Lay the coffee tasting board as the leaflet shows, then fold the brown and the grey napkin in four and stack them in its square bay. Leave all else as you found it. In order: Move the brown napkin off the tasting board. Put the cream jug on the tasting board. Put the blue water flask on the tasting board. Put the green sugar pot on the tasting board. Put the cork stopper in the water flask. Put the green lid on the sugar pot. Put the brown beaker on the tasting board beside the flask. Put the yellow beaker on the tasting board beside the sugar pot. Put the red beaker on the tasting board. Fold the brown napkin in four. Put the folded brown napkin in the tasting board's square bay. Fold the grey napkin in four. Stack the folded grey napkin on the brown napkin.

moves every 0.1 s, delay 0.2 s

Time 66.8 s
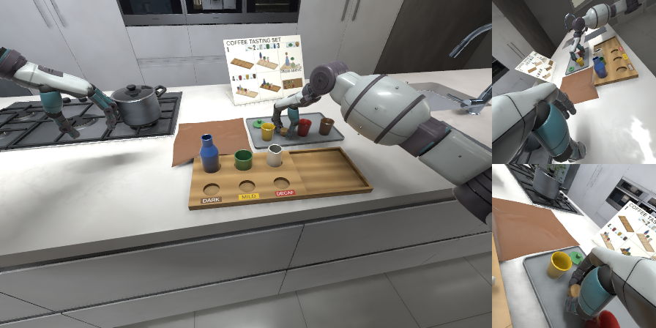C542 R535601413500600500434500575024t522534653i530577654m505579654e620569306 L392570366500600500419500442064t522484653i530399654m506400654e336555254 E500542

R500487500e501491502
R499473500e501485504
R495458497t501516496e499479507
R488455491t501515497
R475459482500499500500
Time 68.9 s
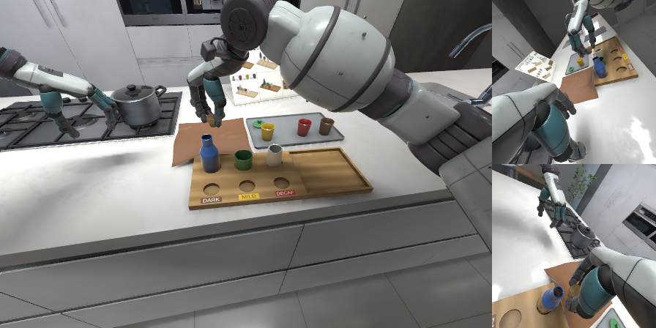C542 R473562365500600500423500564024t522534653i530577654m505579655e596552323 L392570366500600500419500442064t522484653i530399654m506400654e336555254 E500542

Rt501515496i500491497m501493497
R501500500
R500500499500500500500
Rm500494498
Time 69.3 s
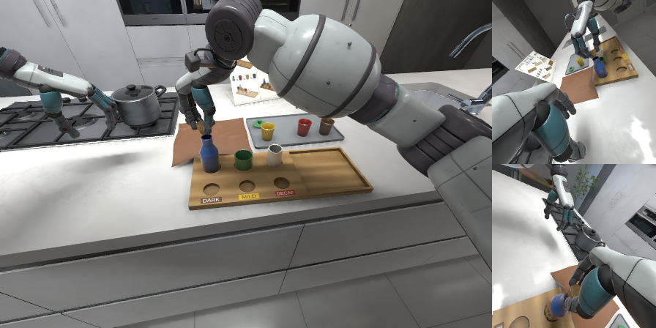C542 R468565362500600500423500563024t522534653i530577654m506579655e593554324 L392570366500600500419500442064t522484653i530399654m506400654e335555254 E500542

R500502500
R502504500
R503506500
R503506499
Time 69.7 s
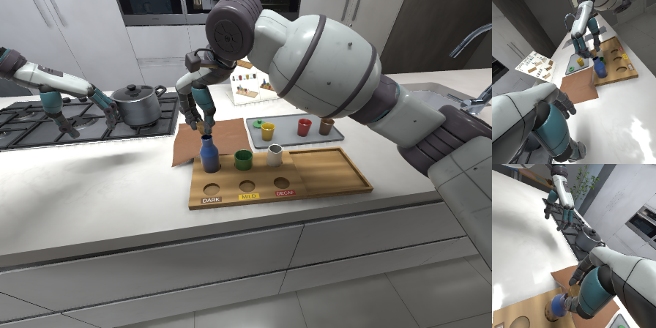C542 R469565362500600500423500563024t522534653i530577654m506579655e593554324 L392570366500600500419500442064t522484653i530399654m506400654e336555254 E500542

R501505499
R500504500
R500503500
R500503500
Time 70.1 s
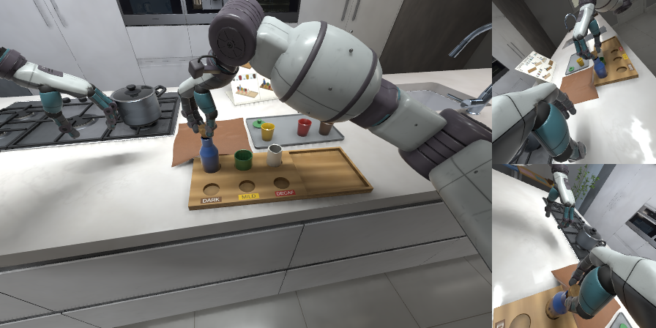C542 R469568362500600500423500563024t522534653i530577654m505579655e594556323 L392570366500600500419500442064t522484653i530399654m506400654e335555254 E500542

R500502500
R500502500
R500503500
R500505500
